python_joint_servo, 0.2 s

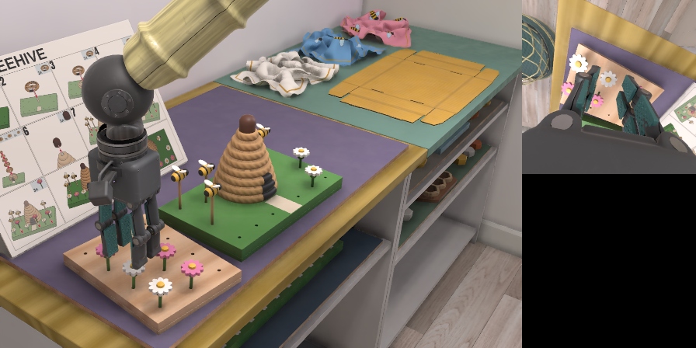R joints 139 -14 22 89 -7 -49 130, 758 100 871, -1 -2 -100, 98 -18 -1, 40. Torso joints 494. Camera 350 752 1414, 28 -83 -49, -94 -35 5
arm.servo_j([2.420, -0.247, 0.384, 1.551, -0.114, -0.860, 2.275])
arm.gripper.move(0.040)
torso.move(0.494)

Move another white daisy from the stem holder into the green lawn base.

arm.servo_j([2.417, -0.247, 0.383, 1.553, -0.113, -0.850, 2.275])
